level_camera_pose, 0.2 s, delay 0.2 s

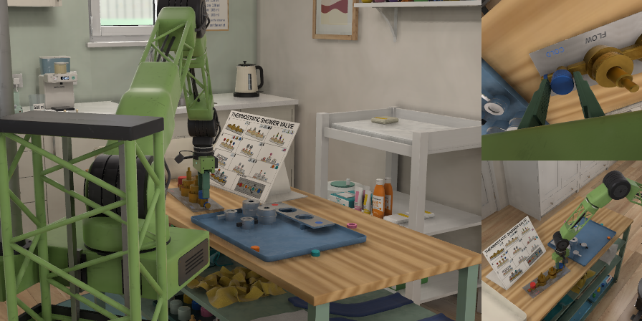R -123 586 2279, 0 100 0, -30 0 95, 42. Base. Camera 628, 0 20 98, 100 0 0
R469646820500600500470500595042 B500500500

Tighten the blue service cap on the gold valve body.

R469646820500600500418500557042
